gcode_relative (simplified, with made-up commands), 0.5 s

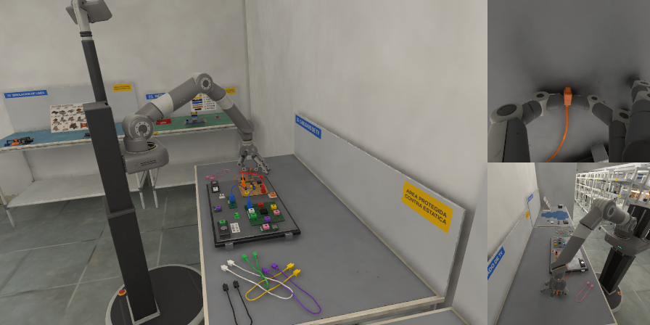R 689 78 6, 5 -4 -100, 70 -71 7, 7, tips 0 -18 157, 30 107 171, 0 12 159, -30 108 170. Base. Camera -148 -1444 739, 43 83 -36, 87 -48 -6

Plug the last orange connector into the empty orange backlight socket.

G91 G1 X3.7 Y-37.4 Z32.1 A-0.8 B-0.6 C-4.0 S0.0
M100 (index) 0.0 -1.6 0.9
M100 (ring) 0.0 -4.4 1.7
